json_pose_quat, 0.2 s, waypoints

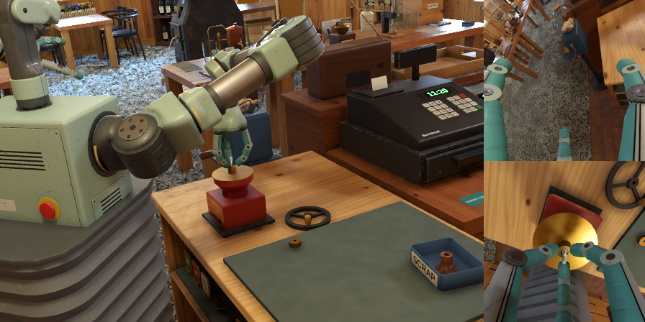R 436 -219 1053, 2 3 -100, -78 -62 -3, 20, tips 0 -18 147, 15 9 146, -16 9 146. L 419 239 1302, 82 -29 -50, -39 -91 -11, 142, tips 0 82 147, 71 -41 147, -71 -41 147. Base. Camera -832 -773 1590, 86 36 -36, 35 -93 -10
{"right": {"position": [0.436, -0.219, 1.053], "rotation": [0.015, -0.900, 0.436, -0.003], "gripper": 0.020, "thumb": [0.000, -0.018, 0.147], "index": [0.015, 0.009, 0.146], "middle": [-0.016, 0.009, 0.146]}, "left": {"position": [0.419, 0.239, 1.302], "rotation": [0.052, 0.842, -0.201, 0.498], "gripper": 0.142, "thumb": [0.000, 0.082, 0.147], "index": [0.071, -0.041, 0.147], "middle": [-0.071, -0.041, 0.147]}, "base": [0.000, 0.000, 0.000]}

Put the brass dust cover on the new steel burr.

{"right": {"position": [0.440, -0.237, 1.089], "gripper": 0.029, "thumb": [0.000, -0.024, 0.147], "index": [0.020, 0.012, 0.146], "middle": [-0.020, 0.012, 0.146]}}
